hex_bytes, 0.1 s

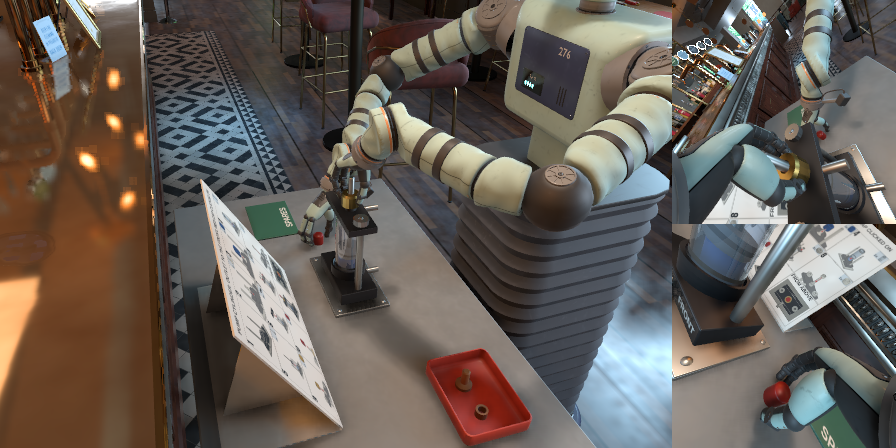R -33 733 1020, 0 100 -1, -79 0 -61, 38, tips 13 14 104, 20 64 105, 6 65 105. L 36 527 872, 0 100 -1, 70 -1 -72, 28, tips 14 -19 104, 20 -60 105, 5 -60 105. Base. Camera 750, 1 56 83, 100 -1 0

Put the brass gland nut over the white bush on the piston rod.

8008008008008008008758008008008008008008008008008008008007F0806A8CD52803803810800800800800800800800800800
